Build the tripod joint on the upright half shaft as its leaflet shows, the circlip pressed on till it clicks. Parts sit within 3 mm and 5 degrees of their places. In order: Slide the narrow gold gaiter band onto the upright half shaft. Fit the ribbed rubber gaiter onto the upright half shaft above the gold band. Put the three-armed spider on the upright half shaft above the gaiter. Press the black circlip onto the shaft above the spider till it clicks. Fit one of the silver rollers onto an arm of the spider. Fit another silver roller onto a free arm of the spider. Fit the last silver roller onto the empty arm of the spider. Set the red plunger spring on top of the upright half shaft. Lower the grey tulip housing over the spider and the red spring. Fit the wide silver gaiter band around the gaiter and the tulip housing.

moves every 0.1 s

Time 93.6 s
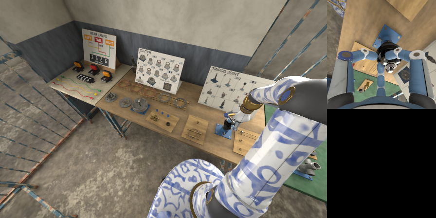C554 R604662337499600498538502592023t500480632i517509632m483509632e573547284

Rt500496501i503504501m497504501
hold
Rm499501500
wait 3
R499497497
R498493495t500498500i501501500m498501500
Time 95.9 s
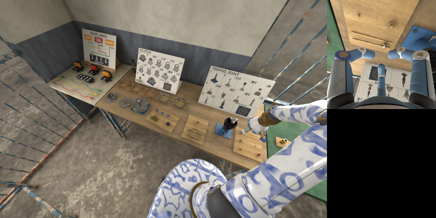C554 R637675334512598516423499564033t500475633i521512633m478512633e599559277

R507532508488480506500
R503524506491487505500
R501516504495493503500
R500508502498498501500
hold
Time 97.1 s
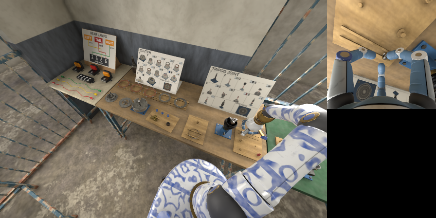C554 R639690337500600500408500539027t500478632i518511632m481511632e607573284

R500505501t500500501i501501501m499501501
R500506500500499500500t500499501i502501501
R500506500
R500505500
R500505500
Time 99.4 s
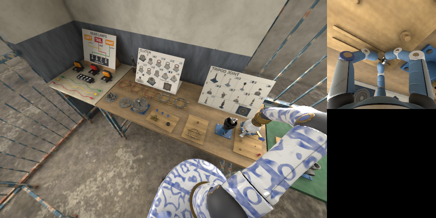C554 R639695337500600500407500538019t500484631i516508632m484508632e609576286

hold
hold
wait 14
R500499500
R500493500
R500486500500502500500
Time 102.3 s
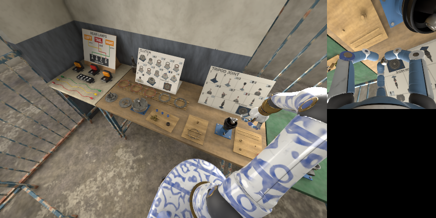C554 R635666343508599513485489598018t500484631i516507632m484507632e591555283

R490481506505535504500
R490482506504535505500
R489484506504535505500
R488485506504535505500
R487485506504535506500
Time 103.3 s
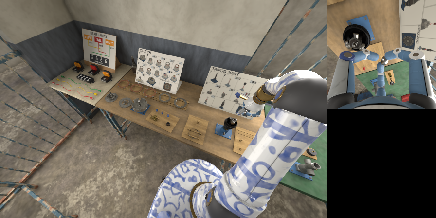C554 R620650350508599514595488530018t500484631i516507632m484507632e572547286

R480492506502536507500
R479495506501535507500
R477498506500535507500
R476502505499535507500
R476509503498535507500
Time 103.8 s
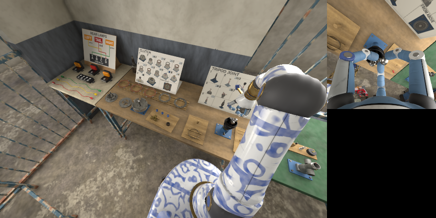C554 R608649353503599510594500465018t500484631i516507632m484507632e564547289

R477515501498535507500
R481521499497532506500
R485525497496527506500
R491522496497519504500
R496516496499512502500
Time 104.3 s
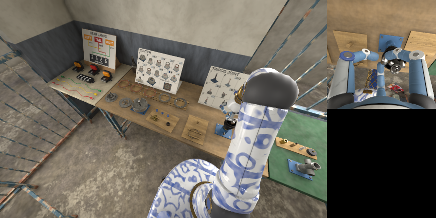C554 R600660351498600503566504425018t500484631i516507632m484507632e560551296

R498508498
hold
R500500500500500500500
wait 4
R502500498498501499500
R505500496497502499500
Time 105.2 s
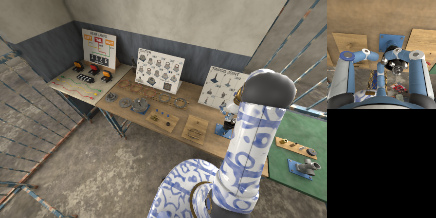C554 R600661351498600503564503423018t500484631i516507632m484507632e560552297

R505500496498501499500
R504500496
R503500496
R503500497
R502500498
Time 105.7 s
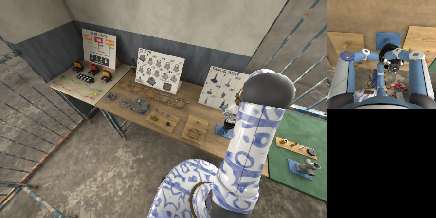C554 R602662349499600501563501422018t500484631i516507632m484507632e560552297

hold
hold
hold
hold
hold
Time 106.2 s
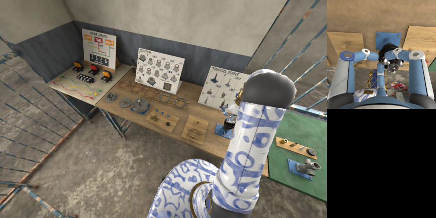C554 R602662349499600501563501423018t500484631i516507632m484507632e560552297

hold
R501500498
R502500497
R502499496
R502499496
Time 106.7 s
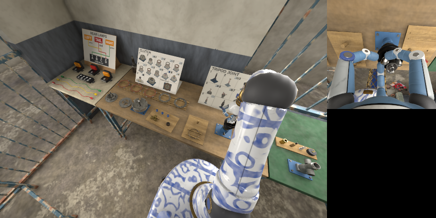C554 R603662348499600501563501423018t500484631i516507632m484507632e560552296

R502500498
hold
hold
hold
hold
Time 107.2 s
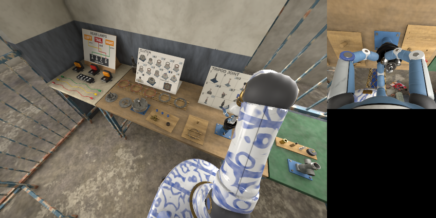C554 R603662347499600501563501423018t500484631i516507632m484507632e561552296

hold
hold
Rt500498500i498501499m503501499
Rt500496501i501502500m499503500
Rt500494502i503504501m497504501
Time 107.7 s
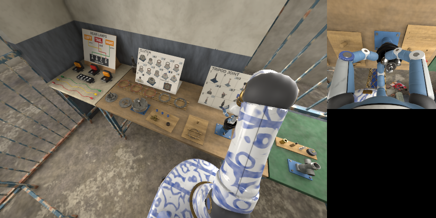C554 R603662347499600501563501423020t500482631i517508632m483508632e561552296

Rm497504501
Ri502503501m497503501
Ri501501500m499501500
hold
hold
hold
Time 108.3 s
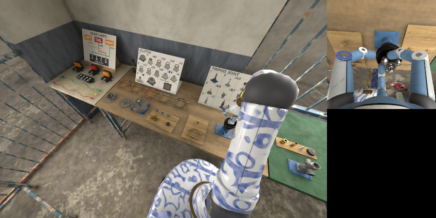C554 R603662347499600501563501423029t500478633i519511632m480511632e561552296

R498496502
R497492504t500501500i499499500m501499500
R496485505t500503499i497498499m503498499
R498479503501500499500t500501499i499499500m501499500
R506475493503497496500
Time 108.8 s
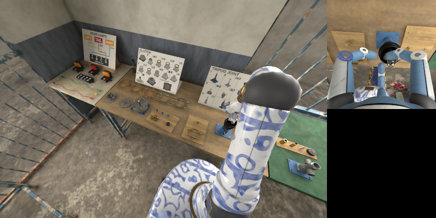C554 R602654349500600502564502423025t500480632i518510632m482510632e559550294

R516476481506493492500
R524485471507490490500t500500501
R528495467507488490500
R529502467506486490500
R529506468505485490500
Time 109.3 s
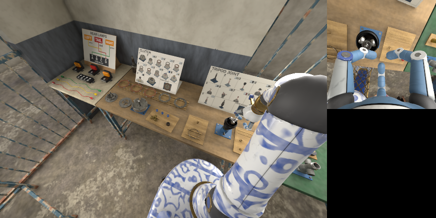C554 R616650334515597517579498438026t500479633i518510632m482510632e560540279

R528510468503484490500
R528513469501483491500
R528515470498483493500
R527517470496483495500
R526520471495482497500
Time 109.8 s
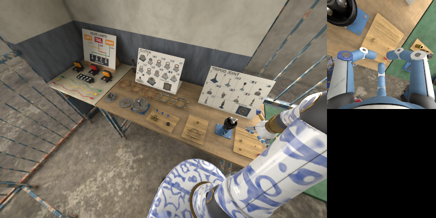C554 R631658318521595522593487466026t500479633i518510632m482510632e570539272

R526522472493483499500
R525524474491483501500
R524526476490484503500
R522530478490485505500
R520534481490486506500
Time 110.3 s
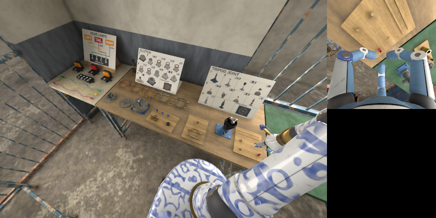C554 R644673304510599511599490497026t500479633i518510632m482510632e587548274

R516536485490489507500
R511536489491491507500
R506529494493494505500
R503519498496497503500
R500509499
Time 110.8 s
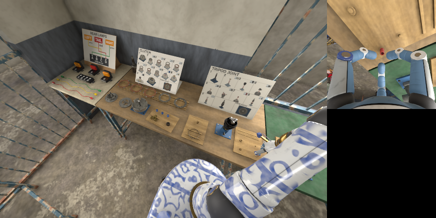C554 R648687300500600500599500511026t500479633i518510632m482510632e600561280

R500502500
hold
hold
hold
R501506501
R501513502
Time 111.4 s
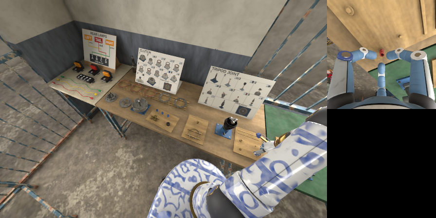C554 R648689300500600500599500510026t500479633i518510632m482510632e601562281

R501515502
R500514500
R500508499
hold
R500500500
Rt500503500i498499501m502499501
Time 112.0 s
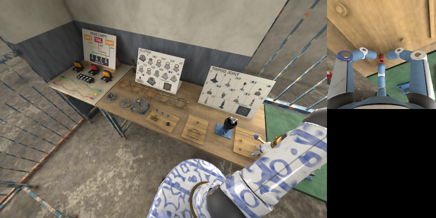C554 R648694301500600500599500510025t500479633i518510632m482510632e603566282

R500500500500499500500t500505500i496498501m504498501
Rt500505500i496498500m504498500
Rt500504500i495497500m505497500
Rt500504500i495497500m505497500
Rt500504500i495497500m505497500
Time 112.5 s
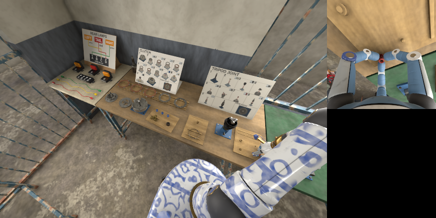C554 R648694301500600500599500511011t500487633i512507633m488507633e603566282

Rt500504500i495497500m505497500
Rt500500499i498499499m502499499
Rt500502497i496498496m504498496
Rt500504496i493496494m507496494
Rt500505496i493496494m507496494
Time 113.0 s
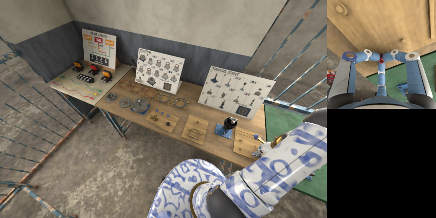C554 R648694301500600500599500511007t500488632i510506632m490506632e603566282

Rt500505497
Rm506497496
Ri494496496
hold
R500498500
R500492500
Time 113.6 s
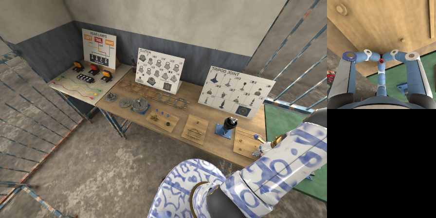C554 R648694301500600500599500511007t500488632i510506632m490506632e603566282

R499484500501499499500
R497472502504497495500
R494463504507495492500
R489457508509492490500
R484456514509489489500
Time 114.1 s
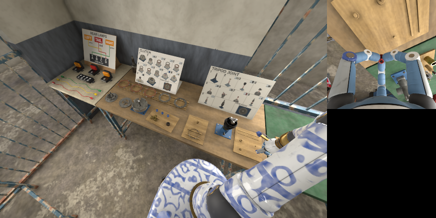C554 R646678303510599510598488518007t500488632i510506632m490506632e594552274

R479457520507487489500
R475459524505485490500
R471463529502484493500
R469466531499484495500
R468470534495484498500m505496497
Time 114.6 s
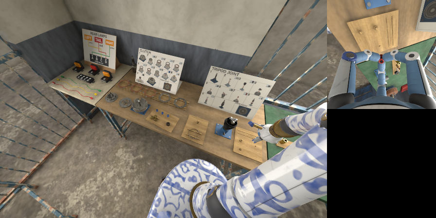C554 R632657316522595521586471542007t500488632i510506632m490506632e574539267

R467474536492484502500
R467478537490485505500
R467482536489486508500
R467489535489489509500
R469495534490491509500
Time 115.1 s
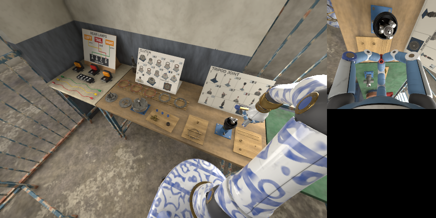C554 R614646335509599508573488567007t500488632i510506632m490505632e568540274

R477503526492494508500
R486509516495496506500
R494507507
hold
hold
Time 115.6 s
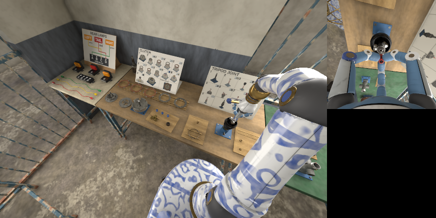C554 R607648342500600500569500572007t500488632i510506632m490505632e570544282

hold
hold
R500501500
R500503500t500504498i494495496m506496496
R500505500
R500505500
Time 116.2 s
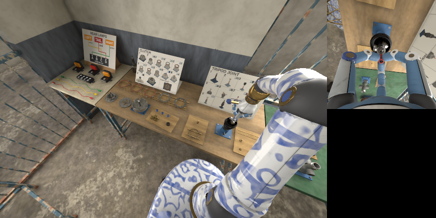C554 R607650342500600500569500572007t500487632i510505632m490505632e571545282

R500505499
R500505499
R500505500
R500505500
R500505500
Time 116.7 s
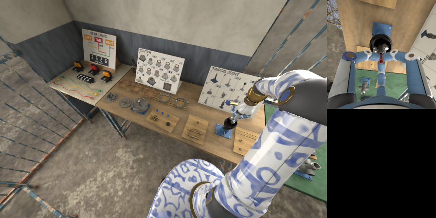C554 R607652342500600500569500572007t500487632i510505632m490505632e571545283

R500505500
R500505500
R500505500
R500504500
hold
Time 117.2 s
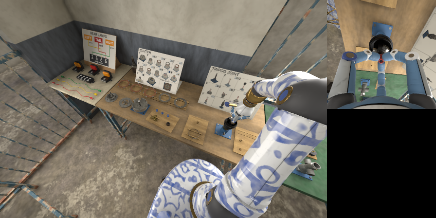C554 R607655342500600500569500572007t500487632i510505632m490505632e572546284

hold
hold
Rt500502499i497498498m503498498
Rt500500499i499500500m501500500
Rt500499500i501500500m499500500
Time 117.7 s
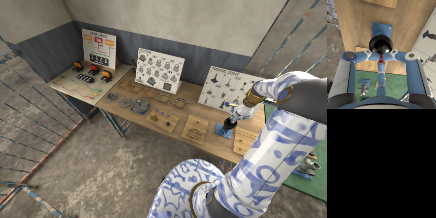C554 R607655342500600500569500572008t500487632i510505632m490505632e572546284

Rt500498500i501501500m499501500
Rt500498500i502501500m498501500
Rt500497500i503501500m498501500
Rt500494500i507504500m493504500
hold
